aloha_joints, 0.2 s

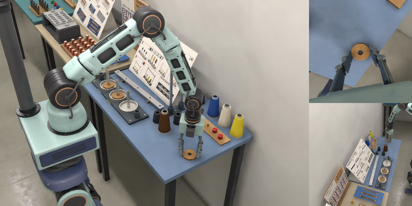R joints 4 55 -15 105 30 24 -88, 482 -128 25, 0 0 -100, 74 -67 0, 57. Torso joints 437. Base. Camera -187 -1024 1151, 38 69 -62, 87 -49 0
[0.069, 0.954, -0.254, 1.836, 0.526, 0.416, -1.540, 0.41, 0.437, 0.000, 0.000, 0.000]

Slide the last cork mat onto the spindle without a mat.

[0.047, 0.913, -0.266, 1.866, 0.518, 0.429, -1.524, 0.35, 0.437, 0.000, 0.000, 0.000]
